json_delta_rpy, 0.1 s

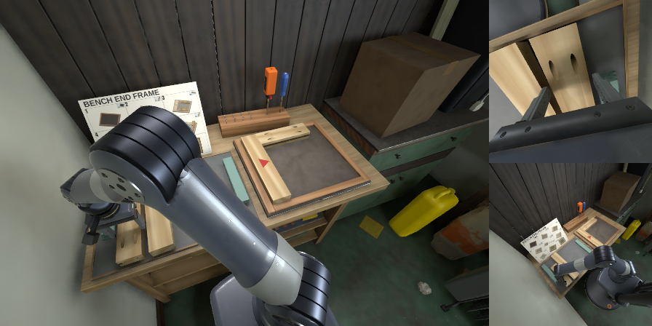R 396 370 61, 0 0 -100, 2 100 0, 78. Base. Head -20 49. Camera 14 128 679, 62 -23 -75, -35 -94 0

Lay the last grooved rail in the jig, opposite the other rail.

{"arm": {"position": {"x": 0.1, "y": -0.1, "z": -6.3}}}
